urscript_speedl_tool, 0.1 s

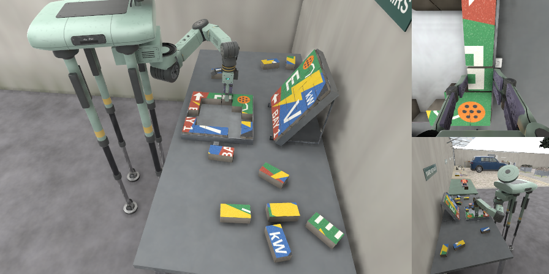R 97 803 1114, 0 100 0, 13 0 99, 51. Base. Camera 858, -1 71 71, 100 2 0

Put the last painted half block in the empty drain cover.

speedl(in_tool([0.000, 0.000, 0.000, 0.00, 0.00, 0.00]), a=5)
rq_move(126)
set_base([0.000, 0.000, 0.00])
